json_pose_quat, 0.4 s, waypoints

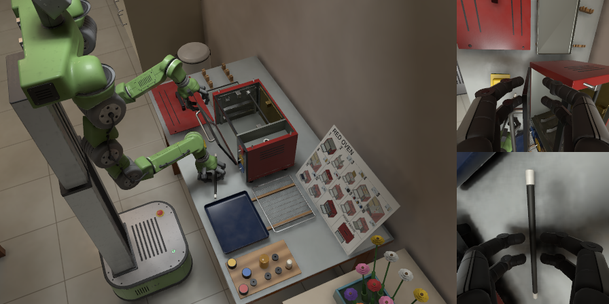R 419 -135 4, 25 -11 -96, -89 37 -27, 21, tips 18 -18 131, 18 18 131, -18 19 130, -18 -19 130. L 465 128 218, 39 -1 -92, 92 -1 39, 30, tips 19 23 147, 18 -23 147, -18 -24 147, -18 23 147. Base. Camera 135 -1149 1442, 21 60 -77, 92 -38 -5
{"right": {"position": [0.419, -0.135, 0.004], "rotation": [0.076, -0.551, 0.823, -0.115], "gripper": 0.021, "thumb": [0.018, -0.018, 0.131], "index": [0.018, 0.018, 0.131], "middle": [-0.018, 0.019, 0.130], "ring": [-0.018, -0.019, 0.130]}, "left": {"position": [0.465, 0.128, 0.218], "rotation": [0.142, 0.697, 0.689, 0.139], "gripper": 0.030, "thumb": [0.019, 0.023, 0.147], "index": [0.018, -0.023, 0.147], "middle": [-0.018, -0.024, 0.147], "ring": [-0.018, 0.023, 0.147]}, "base": [0.000, 0.000, 0.000]}

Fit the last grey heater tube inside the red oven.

{"right": {"position": [0.422, -0.136, -0.009], "rotation": [0.078, -0.551, 0.823, -0.116], "middle": [-0.018, 0.018, 0.130], "ring": [-0.018, -0.018, 0.130]}, "left": {"position": [0.465, 0.128, 0.219], "rotation": [0.142, 0.696, 0.690, 0.139], "middle": [-0.018, -0.021, 0.146]}}
